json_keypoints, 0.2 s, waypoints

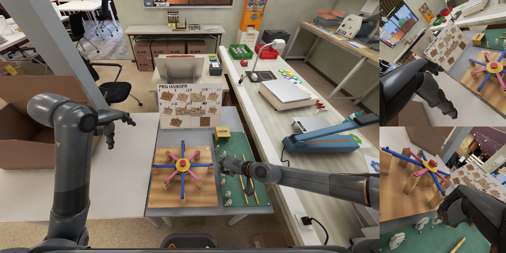R 427 -171 82, 12 12 -99, 68 71 17, 0, tips 17 40 122, 24 49 123, 6 59 125, -13 41 57. L 459 253 342, -1 1 -100, -94 34 1, 96, tips 17 13 122, 29 -106 123, 6 -107 125, -18 -107 121. Base. Head 0 49. Camera 128 -1 756, 66 0 -75, 0 -100 0
{"right": {"points": [412.6, -185.8, 199.9, 420.1, -178.1, 80.0, 433.8, -163.9, 83.4], "thumb": [16.8, 40.2, 121.8], "index": [23.7, 49.0, 122.8], "middle": [5.6, 58.7, 124.8], "ring": [-13.4, 41.3, 57.3]}, "left": {"points": [460.6, 252.2, 462.3, 404.6, 272.5, 343.0, 513.9, 233.5, 341.5], "thumb": [16.9, 12.6, 122.0], "index": [29.1, -106.0, 123.5], "middle": [5.6, -106.9, 124.6], "ring": [-18.0, -107.0, 121.0]}, "base": [0.0, 0.0, 0.000], "head": [-0.002, 0.848]}

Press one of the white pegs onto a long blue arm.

{"right": {"points": [414.2, -177.2, 249.9, 420.8, -168.7, 130.0, 433.1, -153.3, 133.4], "thumb": [23.3, 78.1, 98.0], "index": [22.7, 30.9, 112.6], "middle": [5.6, 32.3, 109.1], "ring": [-13.3, 41.8, 56.8]}, "left": {"points": [459.9, 252.1, 461.9, 404.5, 272.7, 342.5, 513.7, 233.7, 341.4]}, "base": [0.0, 0.0, -0.001], "head": [-0.001, 0.840]}
